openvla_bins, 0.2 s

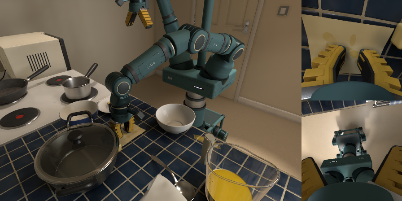R -55 -331 789, 2 86 51, -72 -34 61, 87. L -105 117 668, 0 87 50, -70 36 -62, 22. Camera 456, -2 -86 -51

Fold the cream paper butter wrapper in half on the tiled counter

128 128 128 128 128 128 254 135 125 137 130 129 125 61
